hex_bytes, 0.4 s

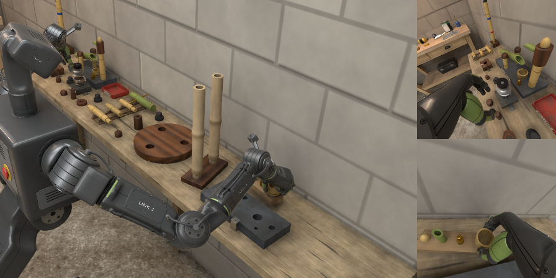R 250 902 1147, -8 94 34, 98 0 21, 39, tips 15 19 124, 24 72 125, 6 74 125, -10 43 56, -22 42 51. L -600 798 1873, 24 95 20, 64 0 -77, 42, tips 15 -18 124, 24 -75 125, 6 -75 125, -10 -40 66, -21 -39 59. Base. Camera 971, 2 53 85, 100 -4 0

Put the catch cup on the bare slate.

5B253F6B48F77EF62DC2D8008008008037E98028008008008008008008008008007FE8067FD800800800904800800800800800800800800800800800800800800800800800800
